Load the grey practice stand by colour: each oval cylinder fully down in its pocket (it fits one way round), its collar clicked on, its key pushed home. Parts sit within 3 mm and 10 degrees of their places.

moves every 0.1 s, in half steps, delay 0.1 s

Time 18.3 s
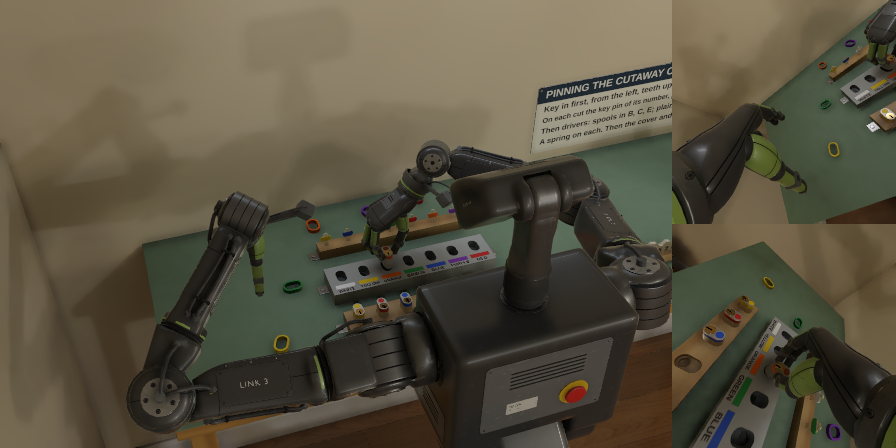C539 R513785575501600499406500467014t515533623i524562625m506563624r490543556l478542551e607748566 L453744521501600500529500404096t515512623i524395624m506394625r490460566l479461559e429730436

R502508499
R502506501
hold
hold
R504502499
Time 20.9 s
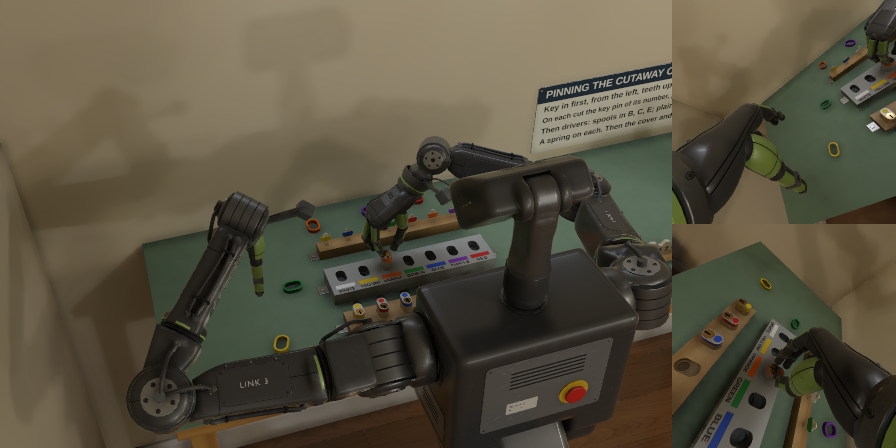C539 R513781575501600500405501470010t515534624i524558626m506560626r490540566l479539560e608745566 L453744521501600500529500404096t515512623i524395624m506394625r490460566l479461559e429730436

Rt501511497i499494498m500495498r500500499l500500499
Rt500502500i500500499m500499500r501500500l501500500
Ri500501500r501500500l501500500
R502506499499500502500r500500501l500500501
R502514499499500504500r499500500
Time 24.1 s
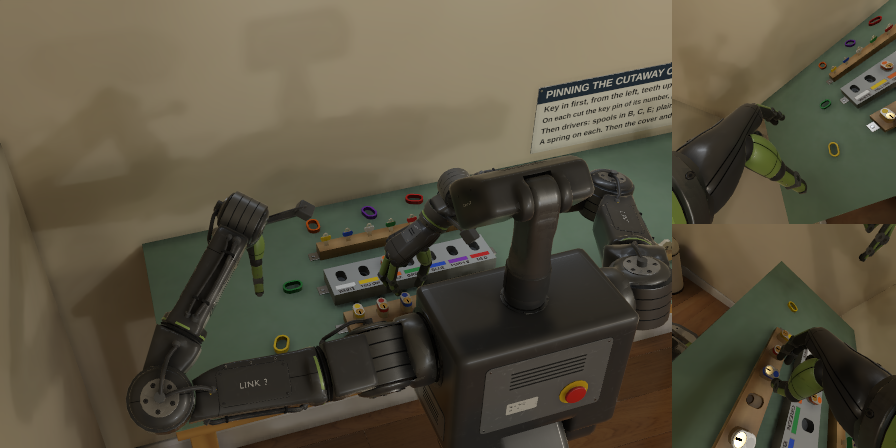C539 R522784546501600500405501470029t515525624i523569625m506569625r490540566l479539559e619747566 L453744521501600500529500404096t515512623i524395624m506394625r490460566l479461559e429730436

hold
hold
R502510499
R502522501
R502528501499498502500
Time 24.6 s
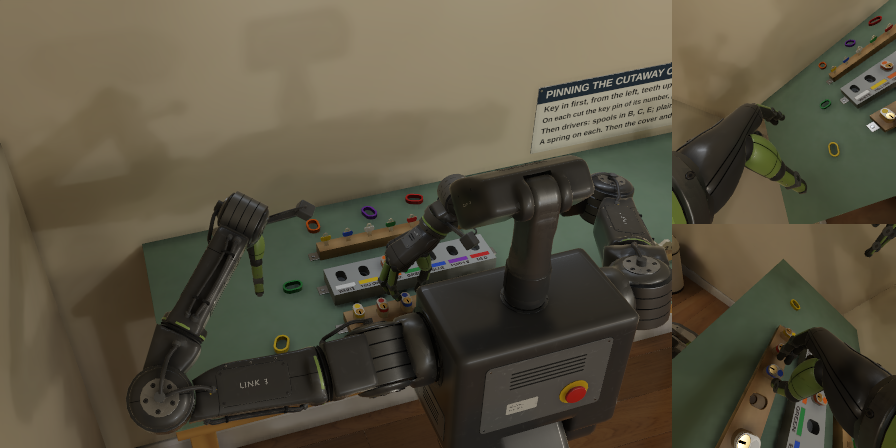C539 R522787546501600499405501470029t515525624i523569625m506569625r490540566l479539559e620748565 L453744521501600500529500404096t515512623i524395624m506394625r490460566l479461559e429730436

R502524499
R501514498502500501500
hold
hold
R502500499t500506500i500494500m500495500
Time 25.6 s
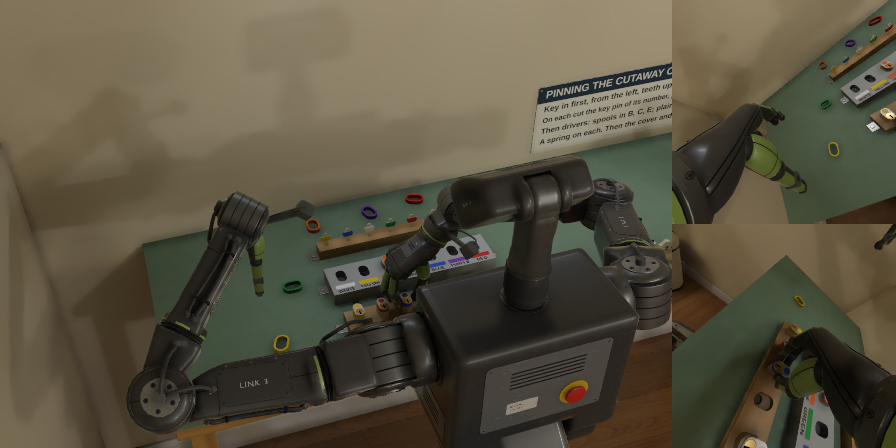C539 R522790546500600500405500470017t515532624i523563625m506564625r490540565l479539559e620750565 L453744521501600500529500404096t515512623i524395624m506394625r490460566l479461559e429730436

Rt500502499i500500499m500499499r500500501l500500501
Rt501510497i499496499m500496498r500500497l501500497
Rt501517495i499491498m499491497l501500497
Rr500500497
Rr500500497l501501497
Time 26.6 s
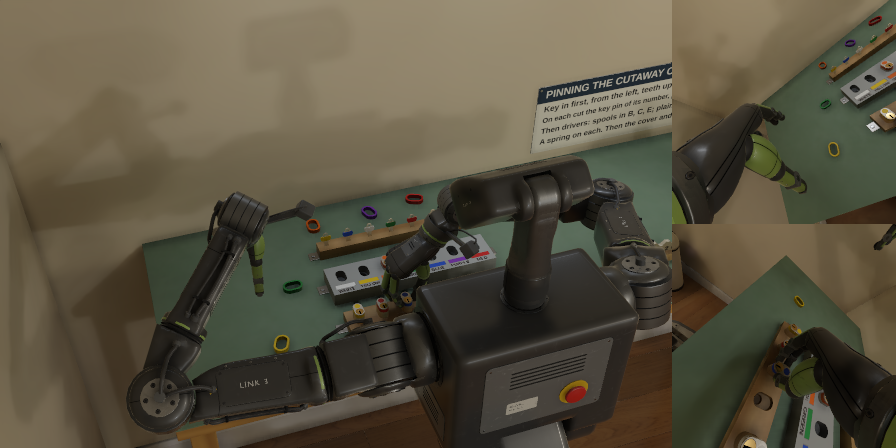C539 R522788546500600500405500470014t515533624i523563625m506563625r491540558l479540553e620749565 L453744521501600500529500404096t515512623i524395624m506394625r490460566l479461559e429730436

R505428510500506500500r499501498l500501498
R511432518500516500500
R513452521500540500500
R511476520500564500500r500502499l500501499
R511488520500574500500e513470500
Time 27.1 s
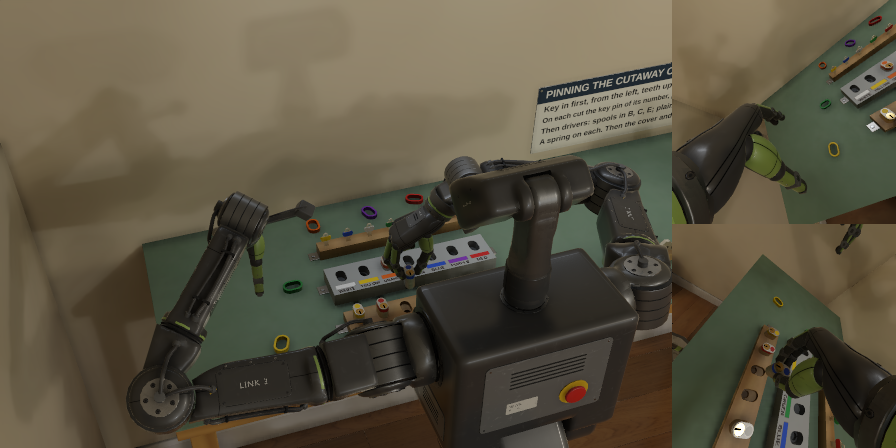C539 R524775551501600500400501498014t515533624i523563625m506563625r490541556l478541551e622741566 L453744521501600500529500404096t515512623i524395624m506394625r490460566l479461559e429730436

R513490521500576500500
R514492523500578500500
R513494527500578500500
R513496527500576500500
R515496527500576500500
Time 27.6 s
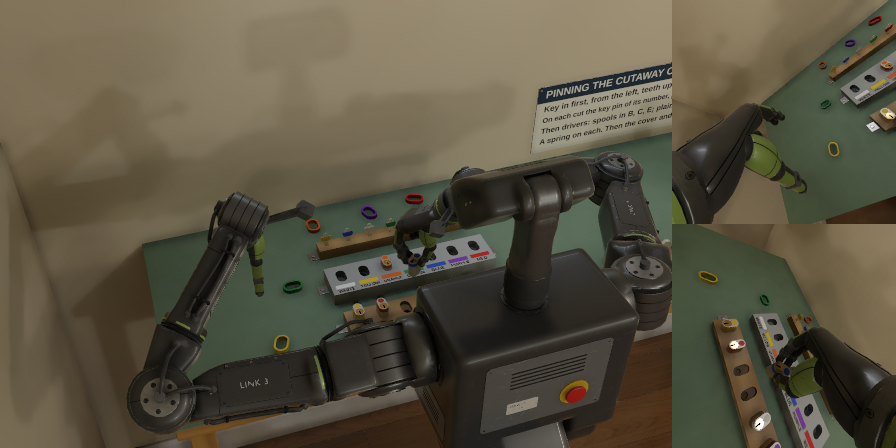C539 R527773558500600500423500564014t515533624i523563625m506563625r490542556l478542551e620736567 L453744521501600500529500404096t515512623i524395624m506394625r490460566l479461559e429730436

R514496529501576498500
R514496529501576498500e451484502
R515498527501576498500e452474500
R515498527500576500500e453448496
R515496527500576500500e454424492
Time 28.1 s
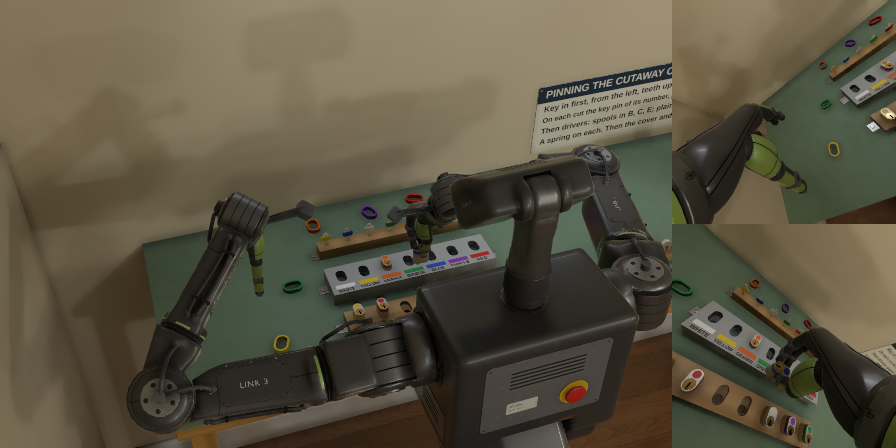C539 R531773566501600499483501599014t515533624i523563625m506563625r490542556l478542551e608729567 L453744521501600500529500404096t515512623i524395624m506394625r490460566l479461559e429730436

R515494527500576500500e452412486
R515494527501576498500e450414479 Le500498500
R515494527501576498500e448420472
R515496527500576500500e451448475 Le499504504
R513498525502576501500e452466479
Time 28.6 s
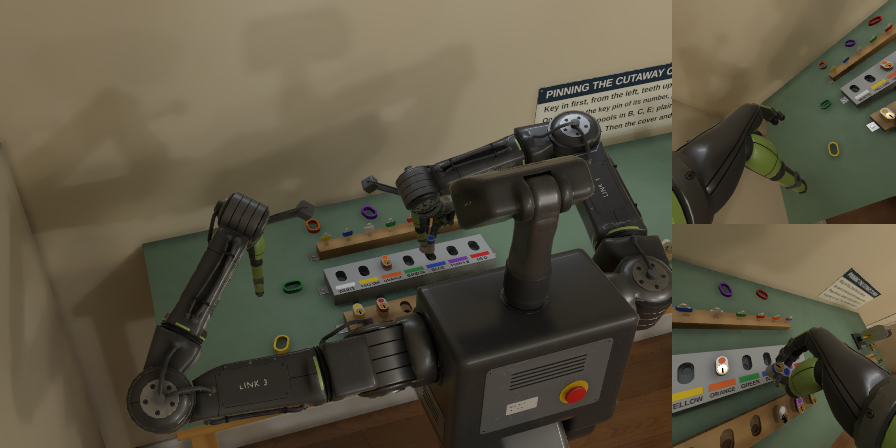C539 R534773574501600499552500585014t515533624i523563625m506563625r490542556l478542551e596709562 L453744521501600500529500404096t515512623i524395624m506394625r490460566l479461559e429731437

R513500521500574500500e451480481 Le502490494
R511502518500574500500e451488481
R509504517500570500500e454490480 Le499506504
R510508516501560498500i499492497r500501500e464502487
R510518516500536500500e482516499 Le501496498
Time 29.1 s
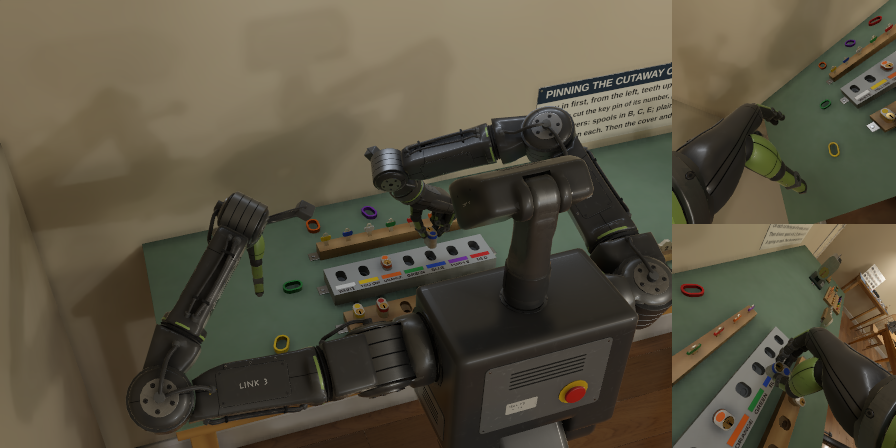C539 R537774579501600500594499535014t515533624i523562625m506563625r490543556l478542551e584706557 L453744521501600500529500404096t515512623i524395624m506394625r490460566l479461559e429729436

R512530516
R509538511
R507536506
R502522501
hold
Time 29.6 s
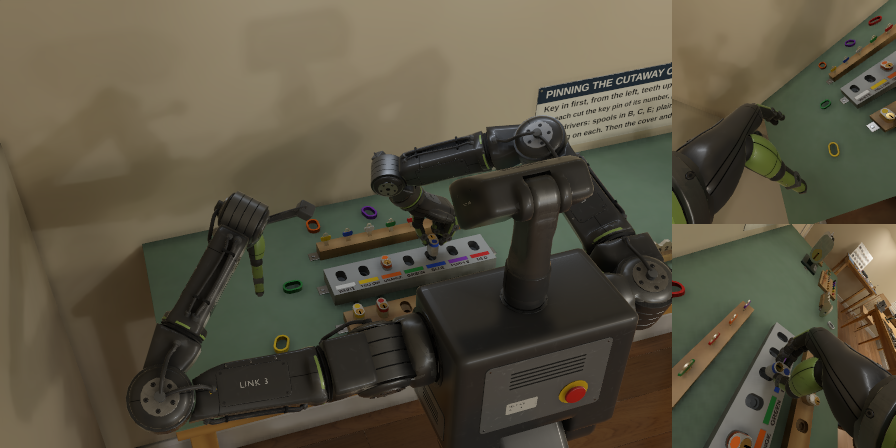C539 R538783582501600499595500530014t515533624i523562625m506562625r490543556l478542551e584711559 L453744521501600500529500404096t515512623i524395624m506394625r490460566l479461559e429730436

hold
hold
R502498501
R497500503502498501500
Rt500514495m501493497
hold
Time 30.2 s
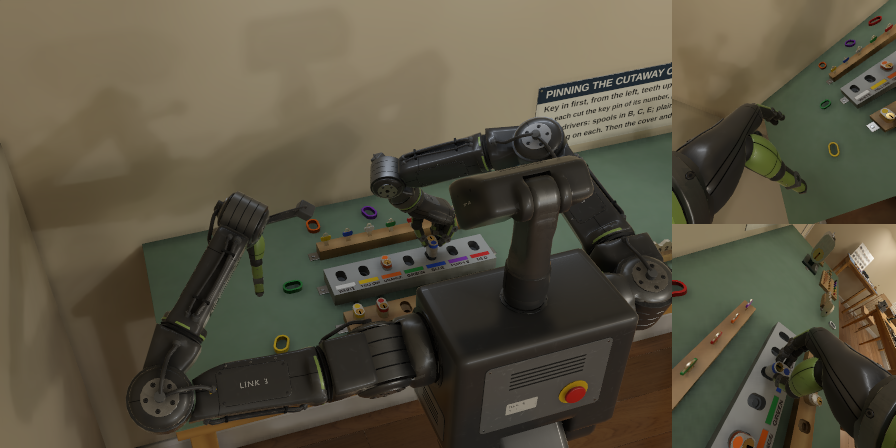C539 R537784583500600500595500531014t515533624i523562625m506562625r490543556l478542551e583712559 L453744521501600500529500404096t515512623i524395624m506394625r490460566l479461559e429730436

hold
R502502501500502500500
R501506502
R502510501
R502508499
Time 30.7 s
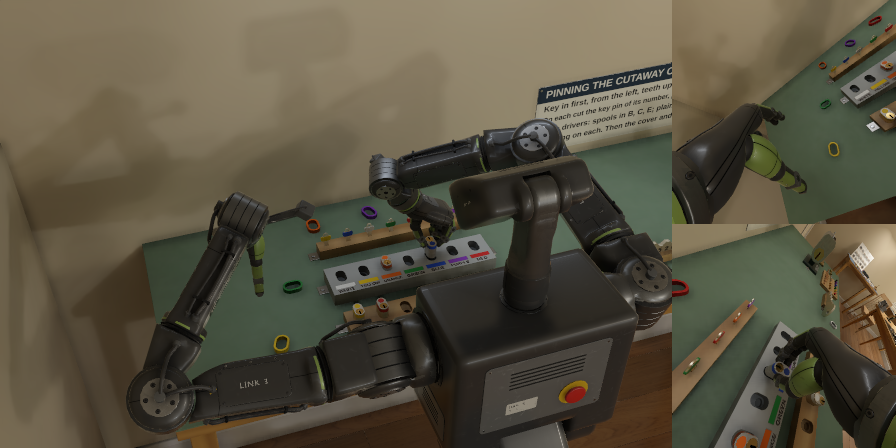C539 R537785583501600500595499530014t515533624i523562625m507562625r490543556l478542551e582713559 L453744521501600500529500404096t515512623i524395624m506394625r490460566l479461559e429730436

R502506499500500500500
R502506499
hold
hold
hold
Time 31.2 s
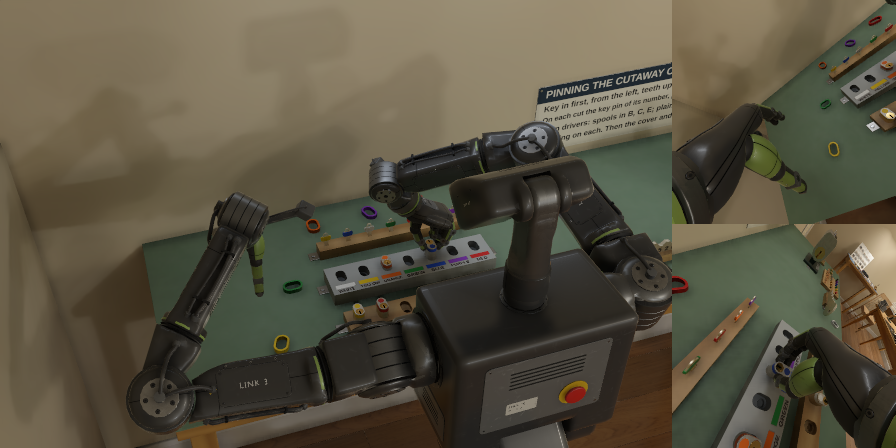C539 R537787583501600500595499530015t515532624i524562625m507563625r490543556l478542551e582714559 L453744521501600500529500404096t515512623i524395624m506394625r490460566l479461559e429730436

Rt501507498i500497499m499497499
R502502499t501500500i500500501m500499500
Rt500498500i500502500m500502500
Rt500498500i500503500m501503500
Rm500502500
Rt500499500i500501500
R502488499i500499500
R503468497504500501500t500499500i500499500r500499501l500500501
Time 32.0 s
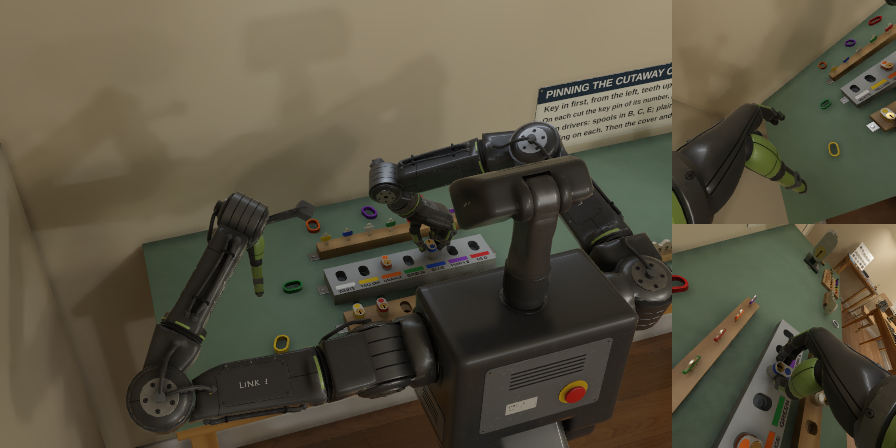C539 R537786583501600500595499530020t515530624i524565625m507565625r490543556l478542551e582714559 L453744521501600500529500404096t515512623i524395624m506394625r490460566l479461559e429730436

R503462497t500503501i500497501m499496501r500497510l501497509
Ri500497501
R502494499i500495500m500495500
Rt500505500i500494500m500494500
Rt501505499i500496499m500497499
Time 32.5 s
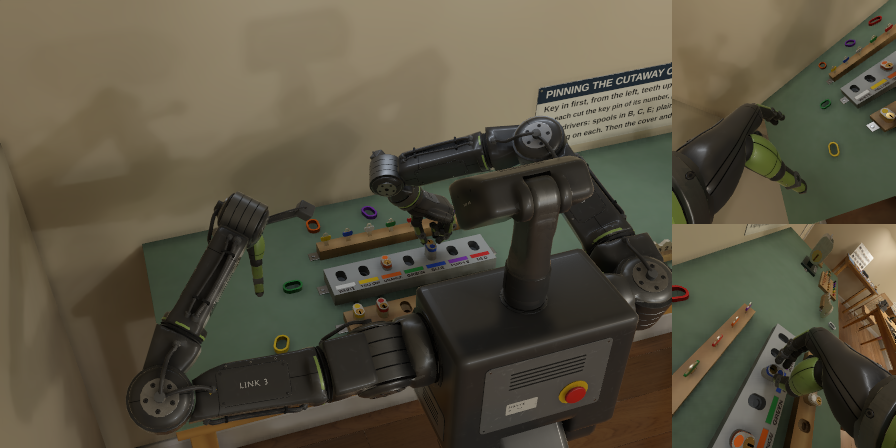C539 R537782583500600501595499530011t515533625i524559626m506560626r490540566l479538560e583711559 L453744521501600500529500404096t515512623i524395624m506394625r490460566l479461559e429730436

Rt503522492i498489496m499490495r500500498l500501498
Rt501508497i499495498m500495498r500500499l500501500
Rt502518492i498490496m499490496r500500498l500501498
Rt502519491i498489496m499491496r500500497l501500497
Rt499493503i501503501m500504502r500500502l500500501
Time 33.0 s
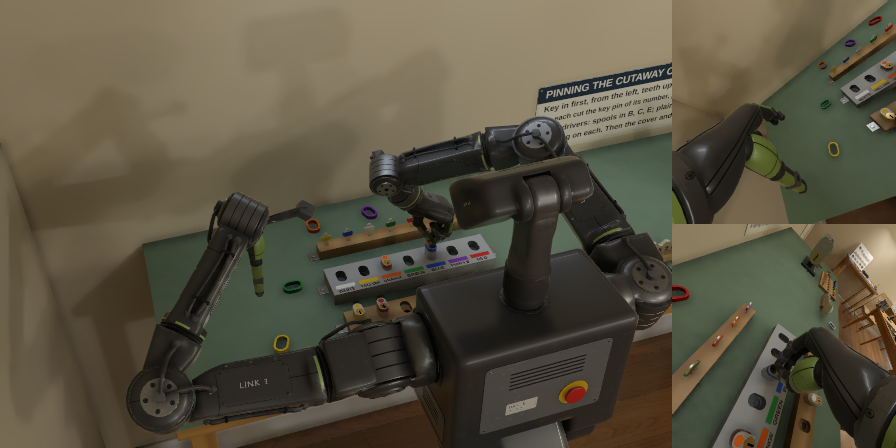C539 R537782583500600502595499530000t516546621i523553624m505551622r490540563l479540557e583711559 L453744521501600500529500404096t515512623i524395624m506394625r490460566l479461559e429730436

R502502499t500493503i501502501m501504502r500500502l500500501
R502510499501500498500t499491503i501503501m501505503l500500502
R501518498501500496500t500496502r500500501l500500501
R501520498502500494500t500498501e489526503
R501524498502500494500e490532505
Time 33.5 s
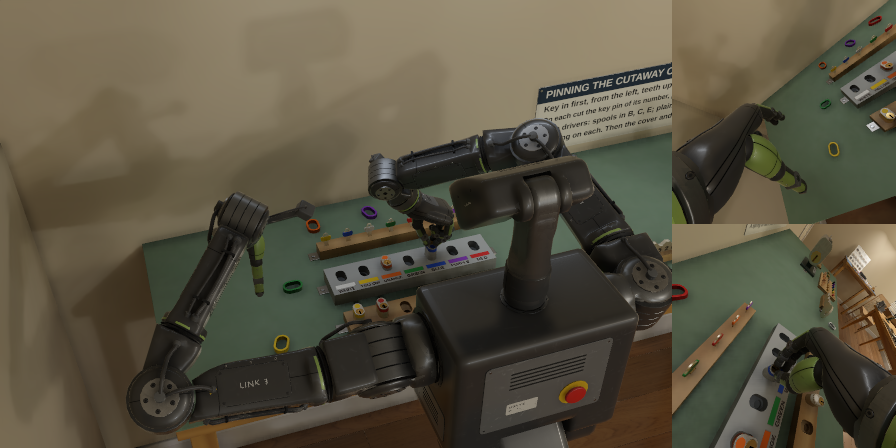C539 R537784583503600503595496530002t515538624i524555625m506555625r490540566l479539559e582714559 L453744520501600500529500404096t515512623i524395624m506394625r490460566l479461559e429730436

R500530500501500496500i500501501m501502501e490532505 Le500500500
R500534500501500496500e488536505
R501538498501500496500t500499500e489536503
R500538500500500494500t500498500i500501500m500502501e487534502 Le500498500
R502538501500500494500e487536500
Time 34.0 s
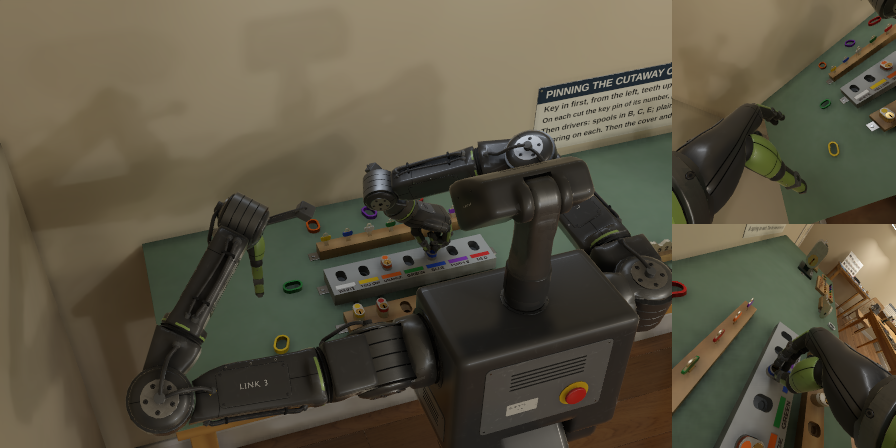C539 R537787583508600505595491529002t515539624i523556625m506555624r490540566l479539559e580720559 L453744520501600500529500404096t515512623i524395624m506394625r490460566l479461559e429730436

R502540501t501497501i501502501m500503502e491534502
R504540499t501499501i501501501m500502502 Le501498498
R504540501t501506498i500497499m500498500r500500499l500500499
Rt502514495i499494498m500495498r500500497l501500497
Rt502515494i499493497m499494497
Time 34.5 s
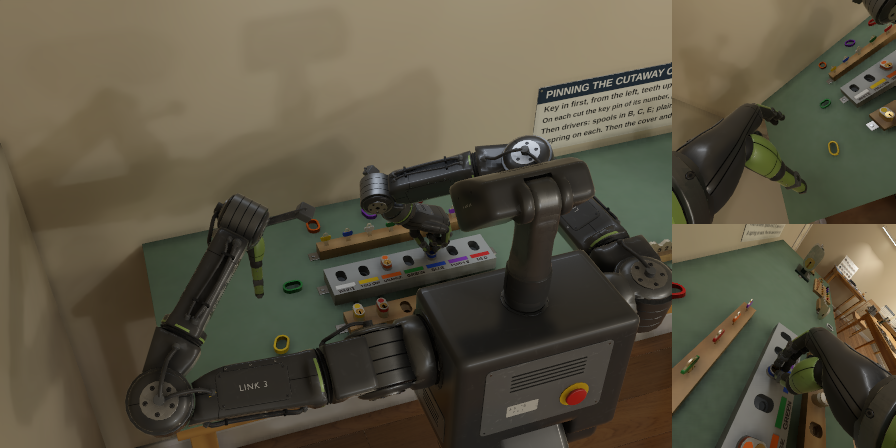C539 R537787583510599507595489529000t515539623i523555625m506553624r490540565l479539558e579721560 L453744519501600501529500404096t515512623i524395624m506394625r490460566l479461559e429730436

R504528501t502513495i499495498m500497498l501500499
R504508501t501502499i500503500m500507502r500500501l500500501e507516506
R509480498494498507500t500489501i501512501m501516503r500500502l500500502e522494509
R517450491493498517500t500484502i502515502m500517503e544450507 Le499502502
R520440483494478519500i500512501m500512501r500500502l500500502e552424501
